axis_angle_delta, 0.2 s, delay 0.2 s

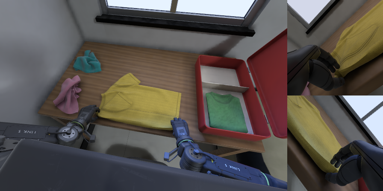R 329 -96 23, 36 0 -93, 90 28 34, 20, tips 13 23 105, 18 56 105, 4 56 105, -11 56 102, -23 58 92. L 328 287 23, 36 0 -93, -93 0 -36, 20, tips 12 -23 105, 17 -56 105, 3 -55 105, -10 -56 102, -23 -57 92. Base. Head 10 58. Camera 119 13 612, 52 9 -85, 17 -98 0

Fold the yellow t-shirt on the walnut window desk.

right position: -0.2 0.0 1.3; rotation: -0.25 -0.80 -0.55 0.1; gripper: 3.1; thumb: 0.0 -0.4 0.0; index: 0.0 0.4 0.0; middle: 0.0 0.4 0.0; ring: 0.0 0.4 0.0; little: 0.0 0.4 0.0
left position: -0.2 0.0 1.5; gripper: 3.1; thumb: 0.0 0.4 0.0; index: 0.0 -0.5 0.0; middle: 0.0 -0.4 0.0; ring: 0.0 -0.5 0.0; little: 0.0 -0.4 0.0
base: 0.0 0.0 0.0
head: -0.1 0.0
